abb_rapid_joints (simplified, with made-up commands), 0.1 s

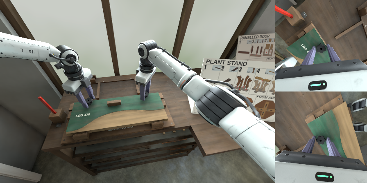R joints 72 -9 -57 41 51 -98 -26, 575 10 88, 0 0 -100, -93 37 0, 50. L joints -62 141 36 91 -66 57 114, 498 299 87, 0 0 -100, 98 -17 0, 50. Torso joints 376. Base. Head 6 46. Camera 150 8 547, 69 7 -72, 10 -100 0
T_ROB_R: MoveAbsJ [72.0,-8.7,-57.0,41.4,51.1,-98.0,-26.3], v10, fine, tool0;
T_ROB_R: g_MoveTo 49.6;
T_ROB_L: MoveAbsJ [-62.1,140.6,36.4,91.5,-65.6,57.0,114.4], v10, fine, tool0;
T_ROB_L: g_MoveTo 49.6;
Set_torso [376.5];
Set_base [0.0,0.0,0.0];
Set_head [5.7,45.8];

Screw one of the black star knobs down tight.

T_ROB_R: MoveAbsJ [72.7,-8.1,-59.4,41.6,53.7,-97.2,-54.7], v100, fine, tool0;
Set_base [0.0,0.1,0.0];
Set_head [5.6,45.8];
